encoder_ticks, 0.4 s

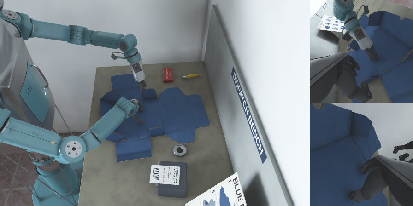R joints 50 13 -64 69 60 -47 -53, 528 2 23, 34 -4 -94, 4 100 -2, 66, tips 15 6 124, 21 87 125, 4 87 125. L joints 58 22 -52 74 63 -72 -46, 559 123 116, 16 21 -97, -21 96 17, 26, tips 16 -19 107, 16 -76 108, 6 -44 74. Torso joints 411. Base. Camera 514 -794 1046, 8 64 -76, 99 -16 -3
2616,2196,1325,2828,2726,1508,1443,66,15,6,124,21,87,125,4,87,125,2706,2302,1456,2886,2761,1225,1523,26,16,-19,107,16,-76,108,6,-44,74,411,0,0,2048

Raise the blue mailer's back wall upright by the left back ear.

2604,2177,1323,2775,2738,1538,1403,65,15,6,124,20,87,125,4,87,125,2743,2210,1463,2642,2759,1341,1362,26,16,-19,107,16,-75,108,6,-44,74,411,0,0,2048
